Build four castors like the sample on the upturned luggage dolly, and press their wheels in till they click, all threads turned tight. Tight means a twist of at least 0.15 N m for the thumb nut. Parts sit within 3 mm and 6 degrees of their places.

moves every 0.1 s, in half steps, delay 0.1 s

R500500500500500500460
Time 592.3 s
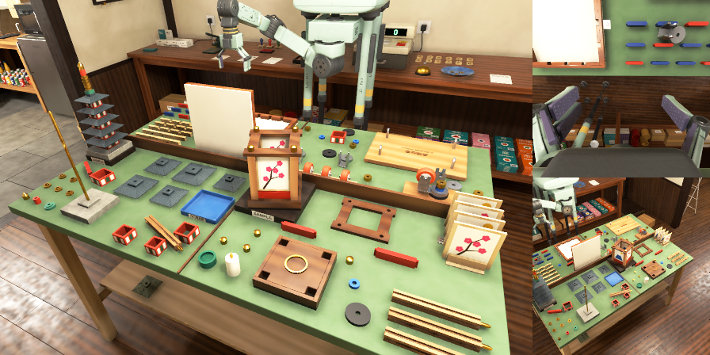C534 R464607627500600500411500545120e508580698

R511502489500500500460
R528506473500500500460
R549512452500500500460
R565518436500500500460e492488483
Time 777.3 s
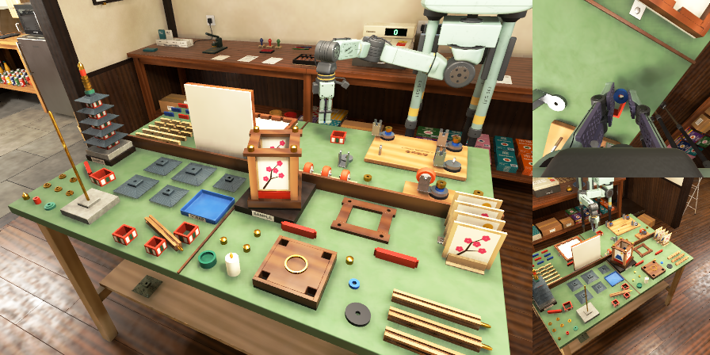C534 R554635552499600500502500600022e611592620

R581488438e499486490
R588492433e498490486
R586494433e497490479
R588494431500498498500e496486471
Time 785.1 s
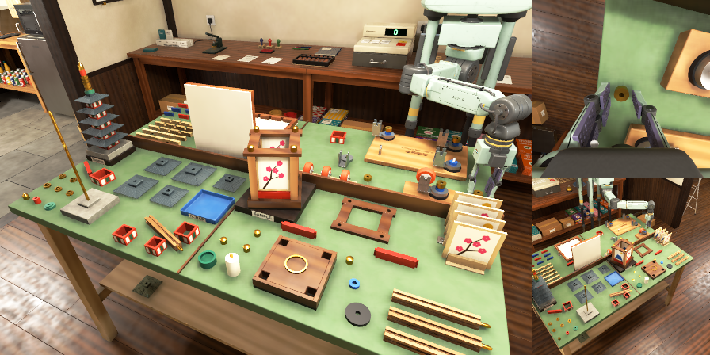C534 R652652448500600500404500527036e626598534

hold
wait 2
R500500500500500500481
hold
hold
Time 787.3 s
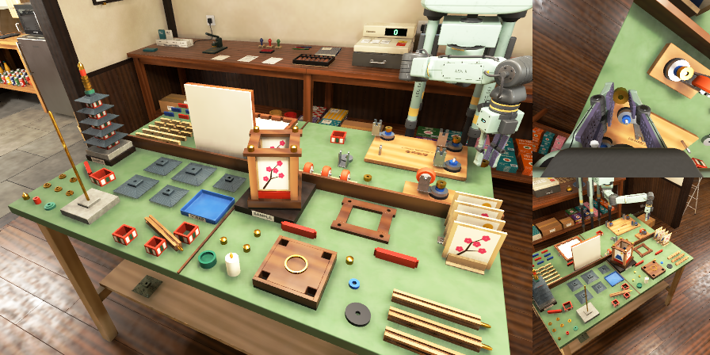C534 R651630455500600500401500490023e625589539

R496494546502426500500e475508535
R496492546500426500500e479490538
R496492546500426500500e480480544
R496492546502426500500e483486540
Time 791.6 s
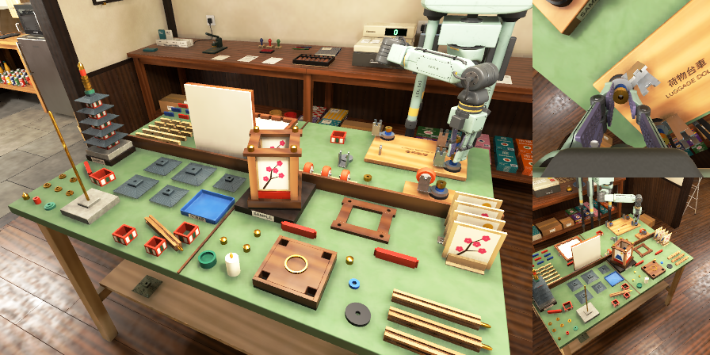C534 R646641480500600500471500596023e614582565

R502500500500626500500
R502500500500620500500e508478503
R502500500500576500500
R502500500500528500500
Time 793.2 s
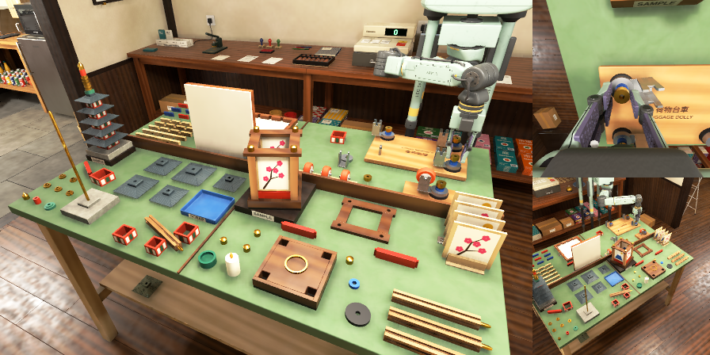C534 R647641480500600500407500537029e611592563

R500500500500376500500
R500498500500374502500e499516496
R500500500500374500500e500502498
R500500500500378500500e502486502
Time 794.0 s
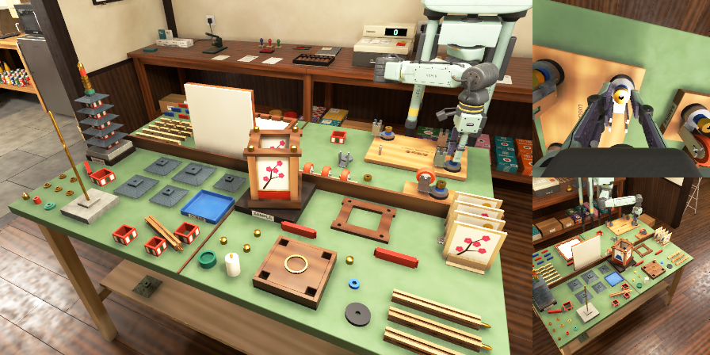C534 R647641480500600500479500402029e611597561

hold
hold
R500500500500550500491e501484504
R500500500500600500500
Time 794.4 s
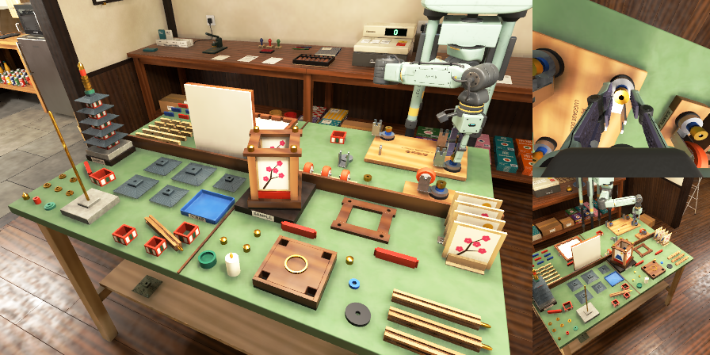C534 R647641480500600500482500402029e611598561

R500498500500622500500e503474506
R500498502500622500500
R500498502500626500500e503474506
R502498502500626500495e505468507
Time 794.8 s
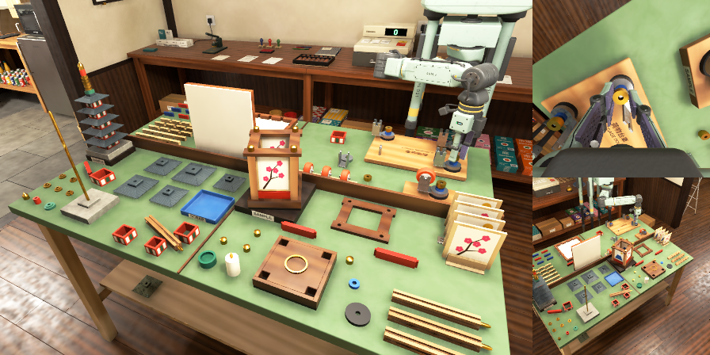C534 R646642480500600500413500450024e611594562

R502498502500626500500
R502498502500624498500e507468505
R502498502500624498500
R502498500500626498500
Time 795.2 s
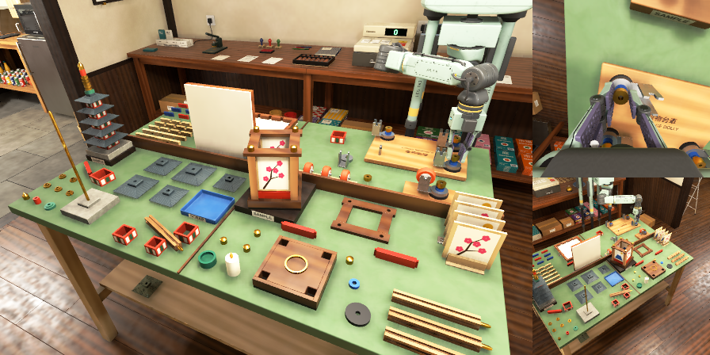C534 R646642480500600499407500537024e612588564

R504498501502626498500e510468503
R504498501500626500500e504488499
R504498501500624500500
R502498498500624500500
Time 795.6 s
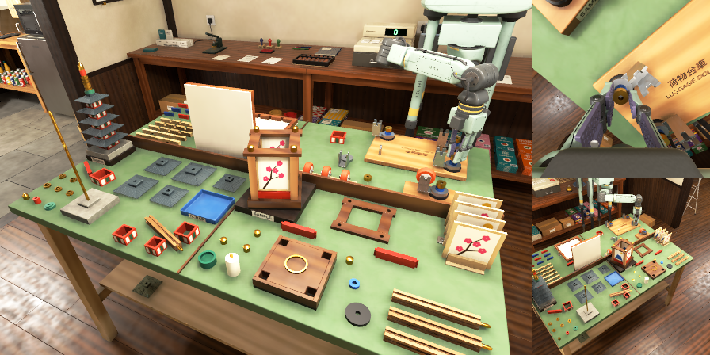C534 R646642480499600500472500596024e614583564

R502498498500624498500e500502498
R502498498498616500500
R502498498498574500500
R502498498500530500500
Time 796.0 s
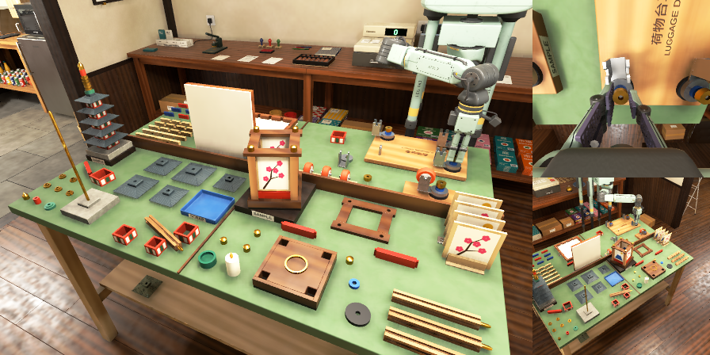C534 R646642480500600500552500585024e614583564

hold
hold
R500498498498448500510
R500498498498398500506e490530499
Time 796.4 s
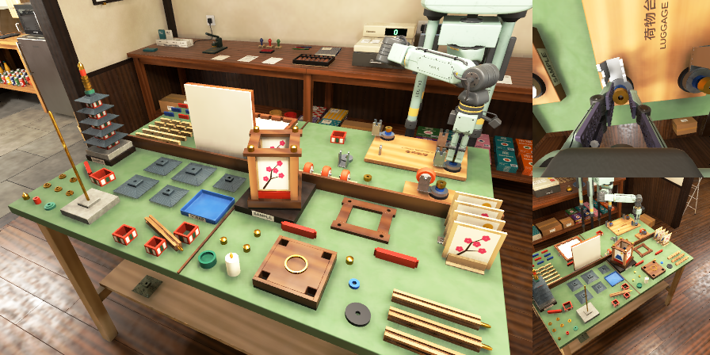C534 R647642480499600501556500583024e614582564

R502498498500374498500
R500500500500374500500e493530493
R500500498500374500500
R500500500500376500500e494526497
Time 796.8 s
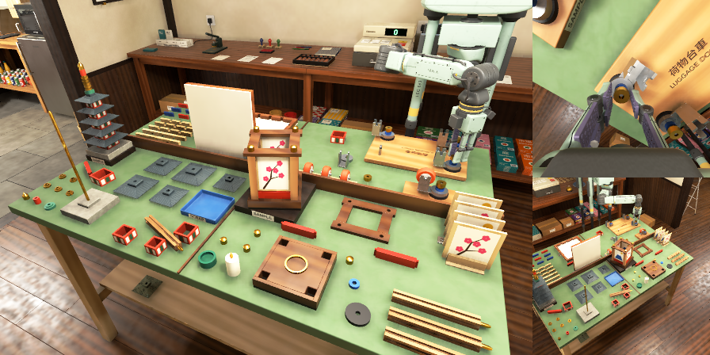C534 R647641480500600500471500596030e612588563

R500500500500374500500
R500500500500374500500e497524496
R500500500500376500500
R500502500500374500500e499518492
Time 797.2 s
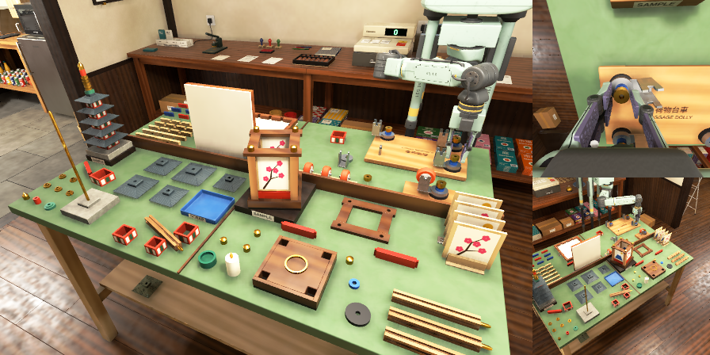C534 R647641480500600500407500537030e611594562

R500500500500374500500
R500500500500374502500e500498500
R500500500500374502500e502488502
R500500500500374500500e500496502
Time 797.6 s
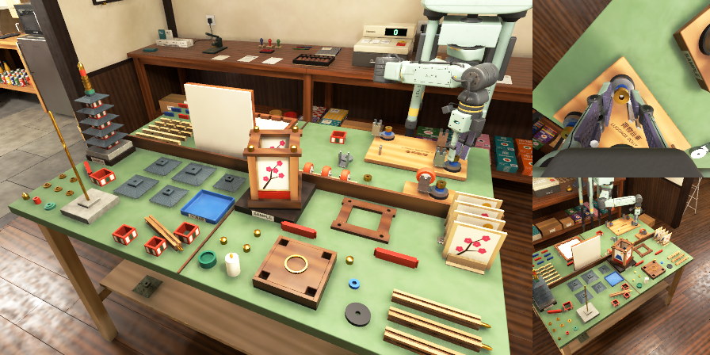C534 R647641480500600500413500451030e611597561

R500500500500374500500
R500500500500384500500e502490500
R500500500500424500500e503474506
hold
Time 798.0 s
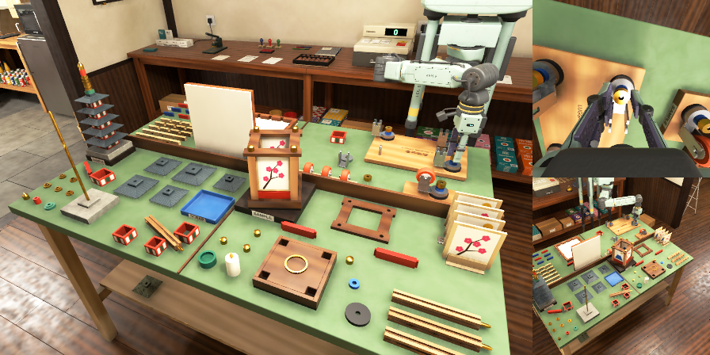C534 R647642480500600500472500404030e611597561

R500500500500496500500
hold
R500500500500508500490
R500500500500550500500
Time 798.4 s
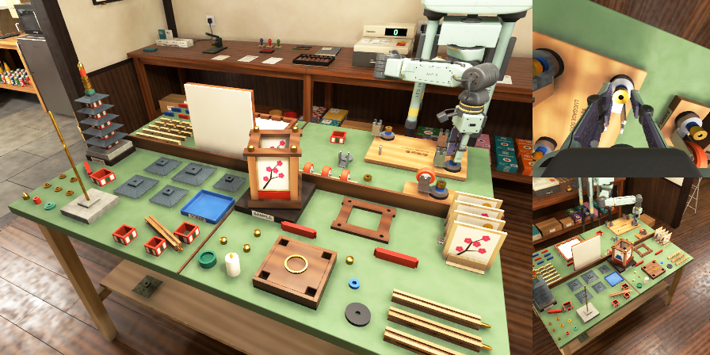C534 R647641480500600500484500401030e611594562

R500500500500596500500e501482508
R500500500500620500500
R500500500500622500500e505470507
R500500500500626500495
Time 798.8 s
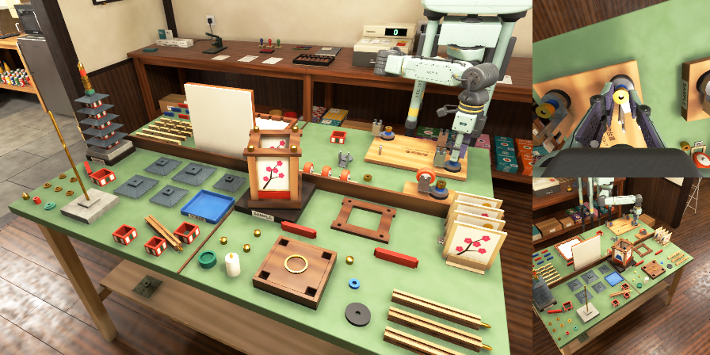C534 R647641480500600500434500425024e612592563

R500500502500626500500e507468507
R502500502500624500500
R502500500500624500500e509464505
R502500500500626500500e506478503
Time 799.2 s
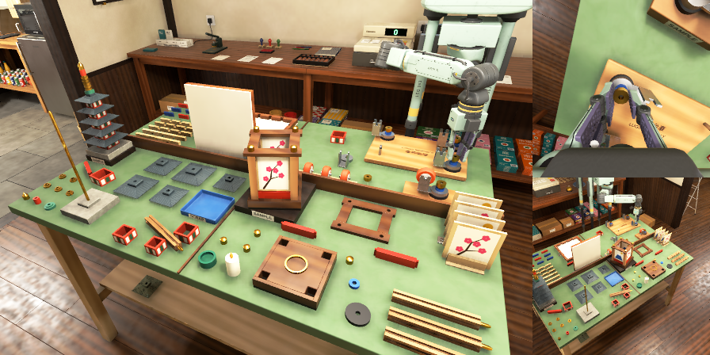C534 R646641480500600500401500515023e613585564

R502500500500626500500e502494500
R502500500500626498500
R502500500500624498500e500502498
R502500500500624500500
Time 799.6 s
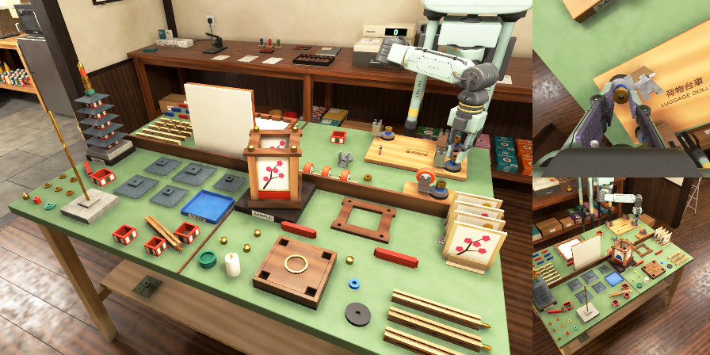C534 R646641480500600500450500587023e614582564

R502500500500626500500e498506498
R502500500500626500500e498508498
R502500498500618500500
R502500498500576500500
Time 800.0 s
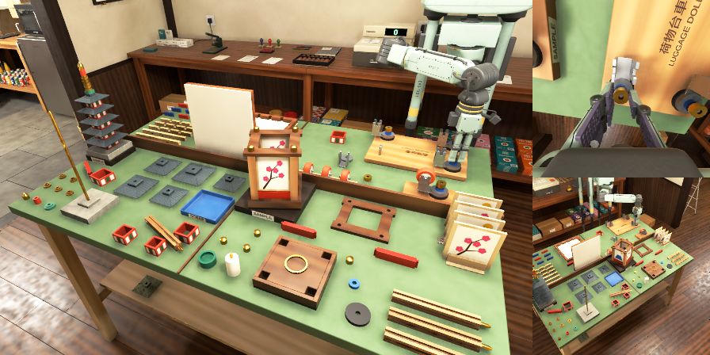C534 R646641480500600500538500593023e614583564

hold
R502498498500506500500
hold
hold
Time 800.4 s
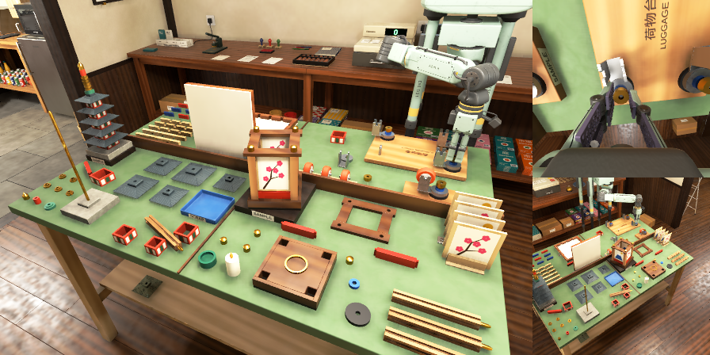C534 R646641480499600500558500582023e614581564

R502498498498448500510
R502498498498398498506e490528499
R502498498500374498500
R500500500500372500500e493530493
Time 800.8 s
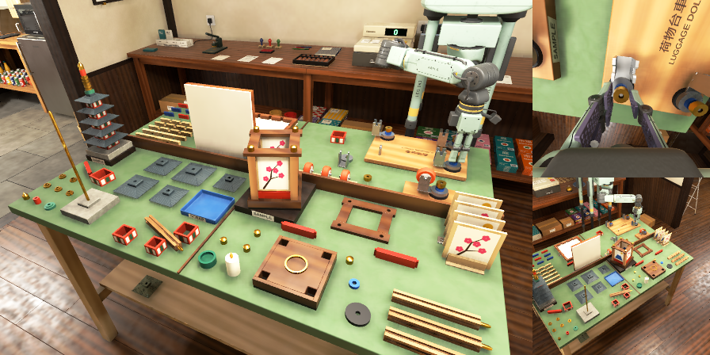C534 R647641480500600500517500599031e613584564

R500502500500374500500
R498502500500374500500e495526495
R500500500500374500500
R500500500500376502500e497524494
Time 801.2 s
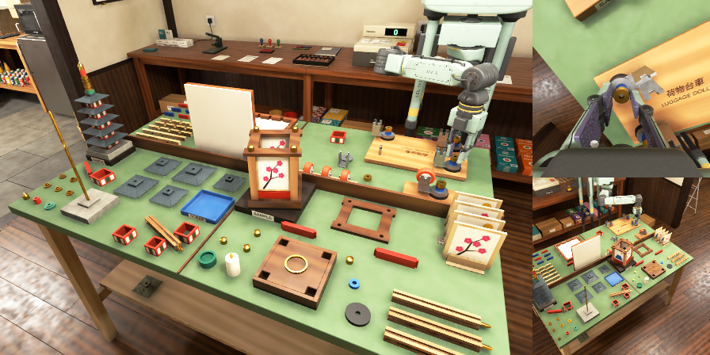C534 R647641480500600500433500574030e612591563

R500500500500374500500
R500500500500374500500e497524496
R500500500500376500500
R500500500500376500500e501504496
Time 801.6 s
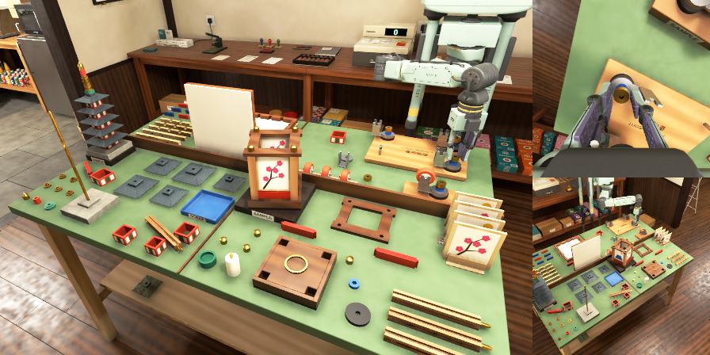C534 R647641480500600500400500493030e611596562

R500502500500376500500e501484504
R500500500500374500500e502486502
R500500500500376500500
R500500500500384500500e498510500
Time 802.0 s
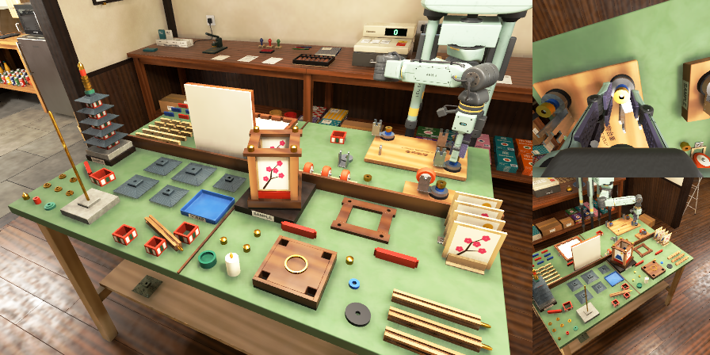C534 R647641480500600500443501418030e611596562

R500500500498424500500e500498502
R500498500500470500500
hold
R500502500500500500500
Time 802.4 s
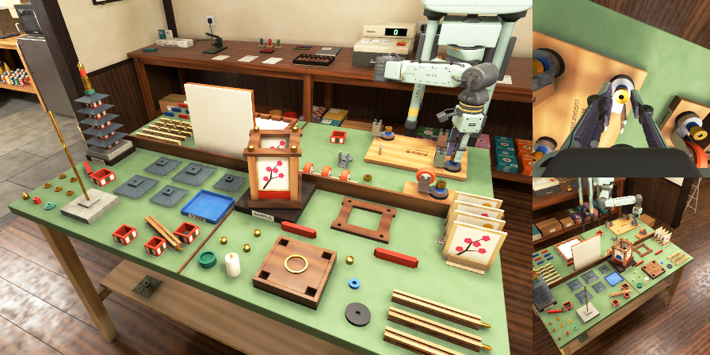C534 R647641480500600500485500401030e611597561

hold
R500500500500508500490
R500498500500550500500e502486502
R500500500500596500500
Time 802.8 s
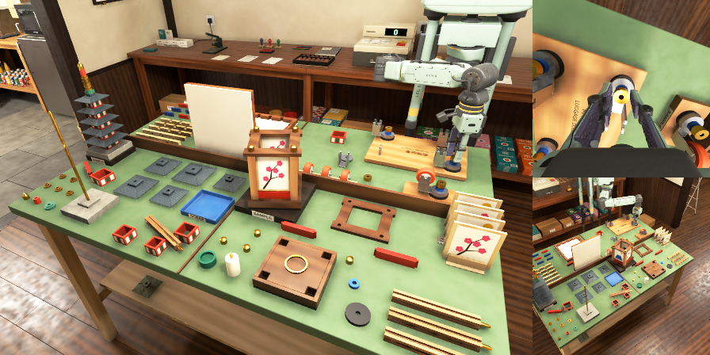C534 R647641480500600500479500402026e611597561

R500500500500620500500e503474506
R500500500500624500500
R500500500500626500495e505470507
R500500502500626500500
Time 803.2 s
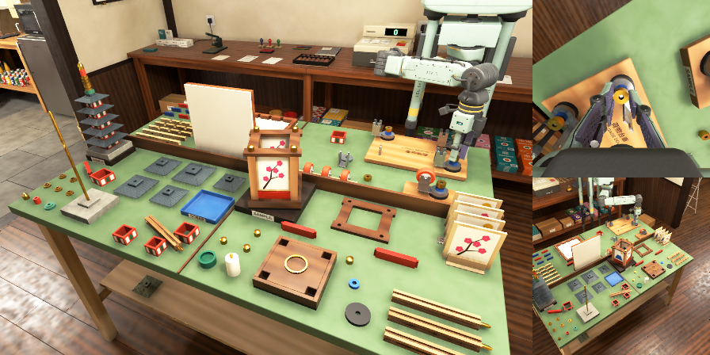C534 R647641480500600500419500441024e612592562

R500500502500626500500e507466507
R500500502500626500500
R502500502500624500500e510466503
R502498500502626500500
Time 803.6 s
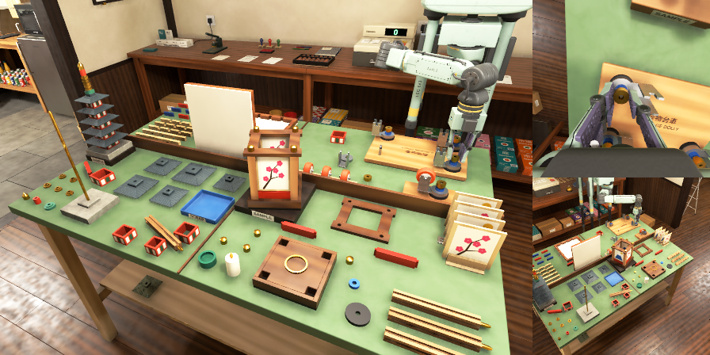C534 R646641480500600499407500537023e613586564

R502498500500626500500e502494500
R502498500500628500500
R502498500500624500500e500498500
R502498500500626498500e500500500
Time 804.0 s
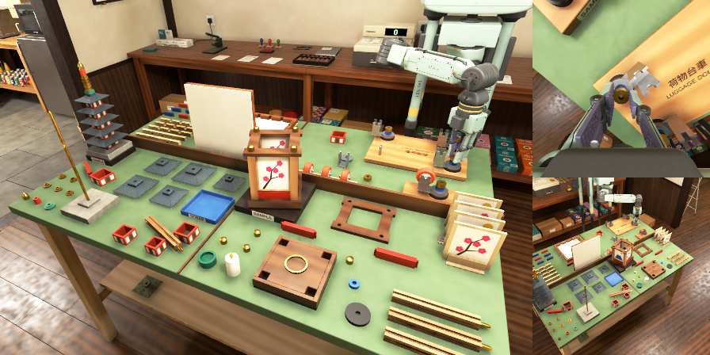C534 R646641480500600500461500592023e614583564

R502498500500626498500
R502498500500614500500
R502498500500574500500
R502498498500530500500
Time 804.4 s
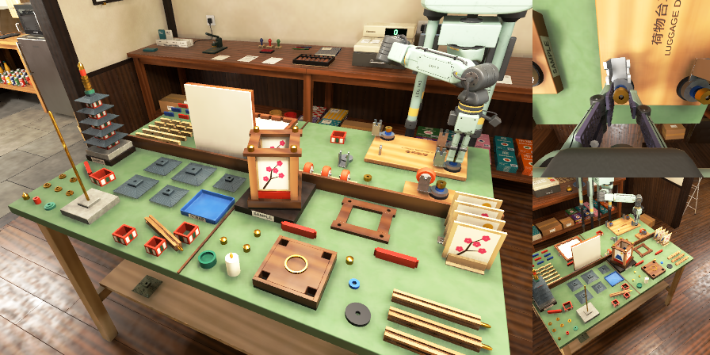C534 R646642480500600500552500585023e614581565

hold
hold
R502498498500448500510e496510499
R502498498500398500506
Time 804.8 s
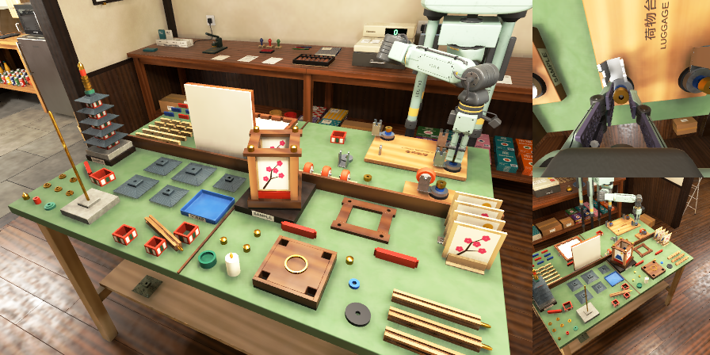C534 R646642480500600500555500583024e615580565

R502500500500376500500e488536496
R500502500500374500500e490532497
R498500500500374500500
R500500500500376500500e493532495
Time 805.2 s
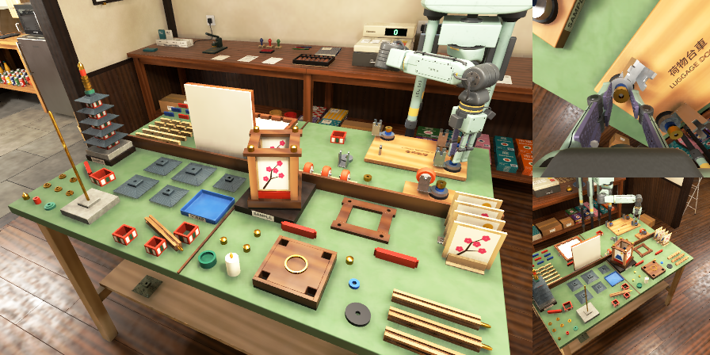C534 R647641480500600500471500596030e613586564

R500500500500376500500
R500500500500376500500e497524494
R500500500500376500500
R500500500500374500500e499518492
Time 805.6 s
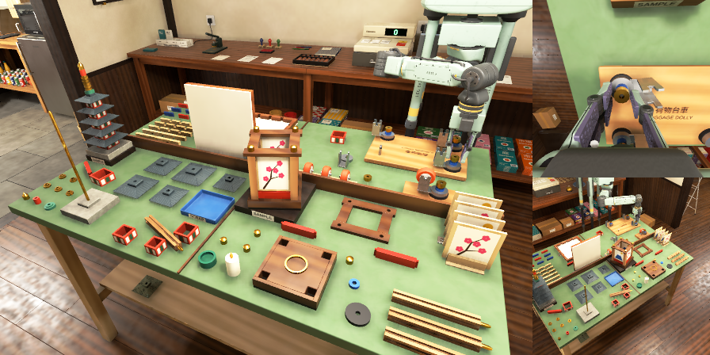C534 R647641480500600500407500537030e611593563

R500500500500376500500
R500500500500376502500e499518494
R500502500500376502500e500498502
R500500500500376500500e502486502
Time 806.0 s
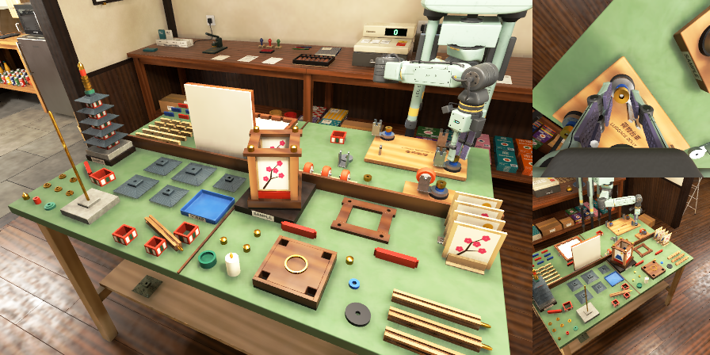C534 R647641480500600500413500450030e611597562

R500498500500374500500
R500500500500382500500e499516496
R500502500500424500500
hold
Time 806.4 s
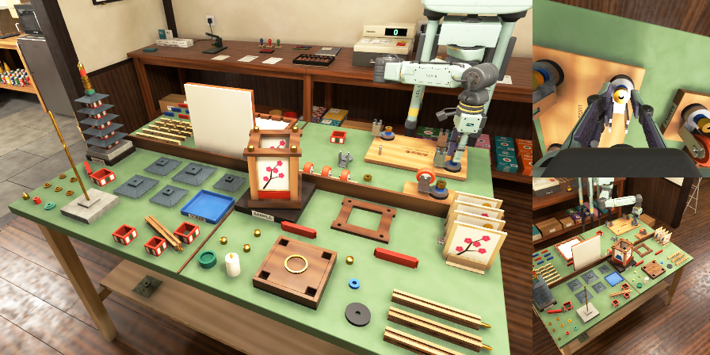C534 R647641480500600500479500402030e611598561

hold
R500500500500500500500
hold
R500500500500508500490
R500500500500550500500e502486502
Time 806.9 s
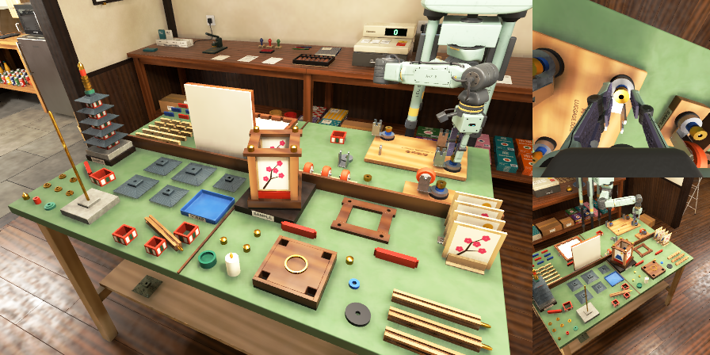C534 R647641480500600500484500401030e611598561

R500500500500596500500
R500500500500620500500e501478508
R500500500500626500500
R500500502500626500500e503474508
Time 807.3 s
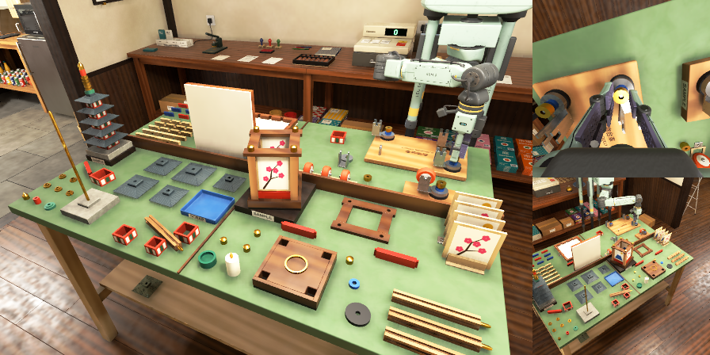C534 R647641480500600500426500433024e611595562

R500500502500624500494
R500500502500626500500e505472505
R502498500500626498500e507466505
R502498500500626498500
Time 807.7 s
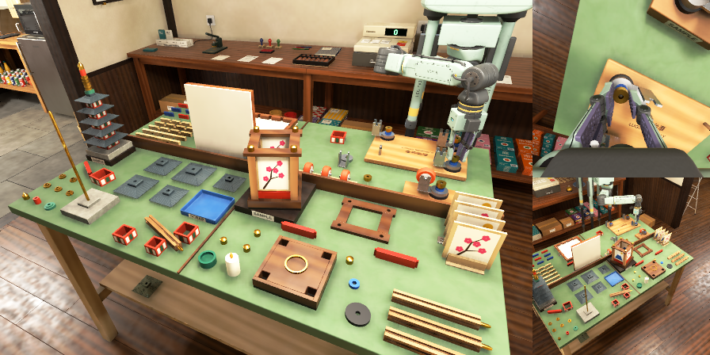C534 R646641480500600500401500516024e612590563

R502498500500624500500e510468503
R502498500500626500500
R502498498500624500500
R502498498500628498500e502494500
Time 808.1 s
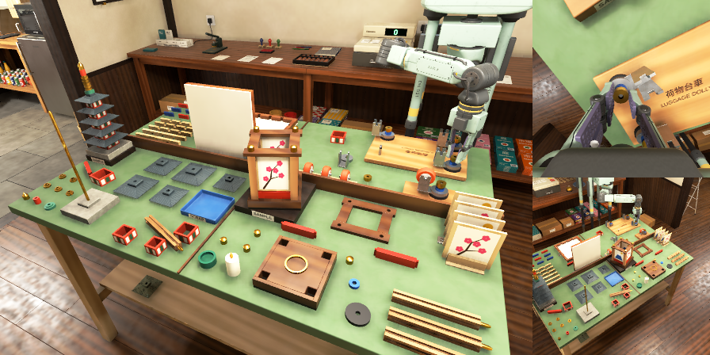C534 R646642480500600500451500587023e614583564

R500498498500624500500
R500498498500626500500e498504500
R500498498498618500500
R500498498498578500500
